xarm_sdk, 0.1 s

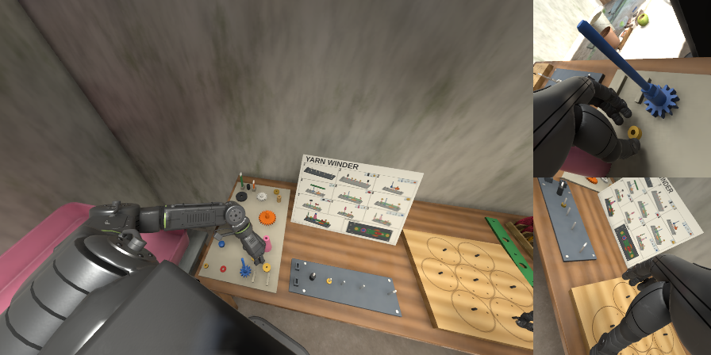R 399 -462 209, 0 0 -100, 58 82 0, 81, tips 13 -10 103, 18 89 104, 3 90 105, -11 90 102, -24 88 86. L 312 200 31, 0 0 -100, 26 97 0, 25, tips 12 -20 104, 20 -58 105, 5 -58 105, -9 -34 55, -18 -33 50. Base. Camera 123 38 700, 61 34 -72, 49 -87 0
right.set_servo_cartesian([399.4, -462.0, 209.0, -180.0, -0.2, 144.7])
right.set_gripper_position(850)
right.move_thumb(12.6, -10.5, 103.3)
right.move_index(17.7, 89.1, 104.2)
right.move_middle(3.3, 89.7, 105.3)
right.move_ring(-10.5, 90.0, 102.1)
right.move_little(-23.7, 87.9, 85.7)
left.set_servo_cartesian([311.6, 200.4, 31.0, 179.9, 0.2, 165.1])
left.set_gripper_position(267)
left.move_thumb(12.5, -20.1, 104.3)
left.move_index(20.5, -58.2, 105.1)
left.move_middle(5.2, -57.8, 105.1)
left.move_ring(-8.5, -33.5, 55.3)
left.move_little(-18.2, -33.0, 50.2)
base.move(0.0, 0.0, 0.0)

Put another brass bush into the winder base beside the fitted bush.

right.move_thumb(12.5, -10.3, 103.3)
right.move_index(17.8, 89.0, 104.3)
right.move_middle(3.3, 89.6, 105.3)
right.move_ring(-10.6, 89.9, 102.2)
right.move_little(-23.7, 87.8, 85.8)
left.set_servo_cartesian([312.4, 199.8, 23.7, 180.2, -0.2, 165.1])
left.set_gripper_position(270)
left.move_thumb(12.4, -20.2, 104.3)
left.move_index(20.4, -57.4, 105.0)
left.move_middle(5.2, -58.4, 105.2)
left.move_ring(-8.4, -34.0, 55.2)
left.move_little(-18.0, -33.0, 50.3)
base.move(0.1, 0.0, 0.0)
